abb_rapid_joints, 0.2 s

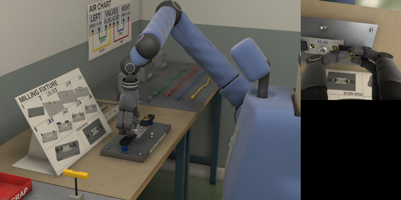R joints 135 7 -95 108 -75 42 110, 536 171 76, 0 0 -100, 10 100 0, 4, tips 0 -16 158, 15 10 160, -15 11 160. Torso joints 306. Base. Camera 134 1724 766, 19 -92 -33, -98 -21 2
MoveAbsJ [135.0,7.1,-95.3,107.6,-75.0,42.0,109.8], vmax, fine, tool0;
g_MoveTo 4.2;
Set_thumb [0.0,-16.1,157.9];
Set_index [15.2,10.4,159.7];
Set_middle [-15.2,10.9,159.8];
Set_torso [306.1];
Set_base [0.0,0.0,0.0];

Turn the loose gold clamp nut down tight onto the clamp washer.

MoveAbsJ [133.6,7.1,-93.8,107.6,-76.9,41.1,132.8], vmax, fine, tool0;
g_MoveTo 0.0;
Set_thumb [0.0,-12.2,156.4];
Set_index [15.2,8.1,158.6];
Set_middle [-15.2,8.2,158.7];
Set_base [-0.1,0.0,0.0];
